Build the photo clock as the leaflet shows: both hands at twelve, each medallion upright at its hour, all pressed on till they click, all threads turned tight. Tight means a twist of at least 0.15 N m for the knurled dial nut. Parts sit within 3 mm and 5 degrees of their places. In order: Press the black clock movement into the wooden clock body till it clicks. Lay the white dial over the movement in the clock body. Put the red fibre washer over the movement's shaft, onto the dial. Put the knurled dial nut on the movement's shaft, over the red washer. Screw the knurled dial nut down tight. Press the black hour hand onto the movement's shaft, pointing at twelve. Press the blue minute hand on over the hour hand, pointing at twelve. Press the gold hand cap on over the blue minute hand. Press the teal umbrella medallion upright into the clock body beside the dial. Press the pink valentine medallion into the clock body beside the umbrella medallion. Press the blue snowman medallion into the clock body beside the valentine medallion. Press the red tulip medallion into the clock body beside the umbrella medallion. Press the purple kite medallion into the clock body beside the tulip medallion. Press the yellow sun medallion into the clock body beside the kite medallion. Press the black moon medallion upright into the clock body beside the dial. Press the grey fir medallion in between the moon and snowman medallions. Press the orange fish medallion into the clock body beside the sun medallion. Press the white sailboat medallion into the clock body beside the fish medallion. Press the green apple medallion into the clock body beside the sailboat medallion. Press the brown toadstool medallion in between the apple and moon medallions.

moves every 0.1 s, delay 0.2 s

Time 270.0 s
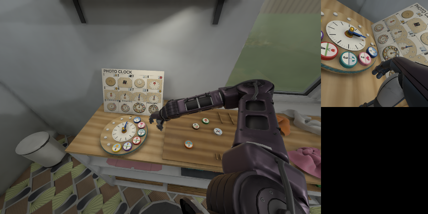C542 R498619347499600500430499572063t513501605i520577606m505577605r492533555l482533550e578552314

R556503541500507500500e520506482
R557504541501507500500
R557504541501506499500
R558505542501506499500
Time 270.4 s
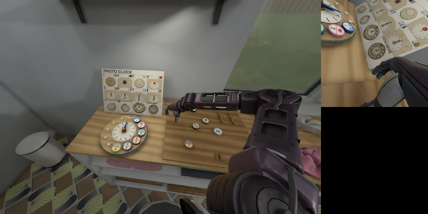C542 R520620363499600499437500578063t513501605i520577606m505577605r492533555l482533550e586554307

R556506541500506499500
R554506540500506500500
R550505537500506499500
R540504529501505499500
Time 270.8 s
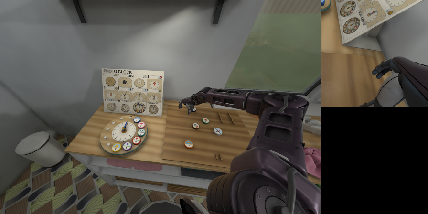C542 R543623380499600499444500583063t513501605i520577606m505577605r492533555l482533550e586555307

R527503520501503499500
R513502510
R504500503
hold
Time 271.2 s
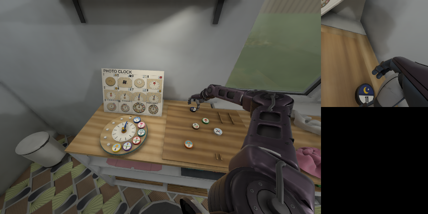C542 R557624390500600500449500586063t513501605i520577606m505577605r492533555l482533550e582558310

hold
hold
R498509498t500505500i500497500m500495500
R497519498
